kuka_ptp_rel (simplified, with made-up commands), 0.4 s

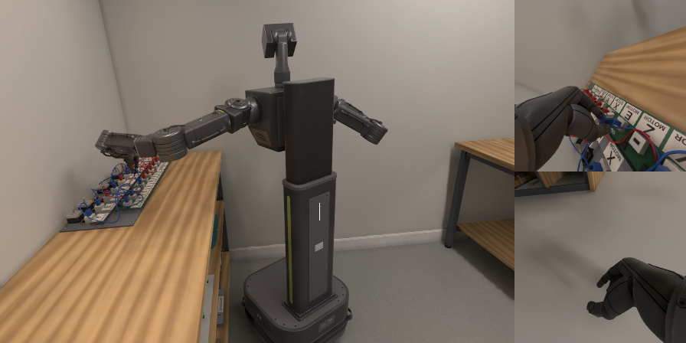R joints -49 38 61 133 68 -48 -58, 344 -496 138, 51 -52 -68, 78 61 12, 17, tips 13 19 104, 13 60 105, 5 36 62, -8 34 55, -18 33 50. L joints 113 112 -112 86 127 -69 -84, 339 570 113, 24 -3 -97, -66 73 -18, 1, tips 13 -29 104, 13 -48 106, 5 -38 53, -9 -35 47, -18 -35 43. Torso joints 687. Base. Camera -950 780 526, 79 -50 -36, -55 -83 -6

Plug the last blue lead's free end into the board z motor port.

R: GRIP(16.3)
L: PTP_REL {A1 -0.46, A2 0.75, A3 1.33, A4 1.65, A5 -0.73, A6 -0.10, A7 1.32}
L: GRIP(0.4)
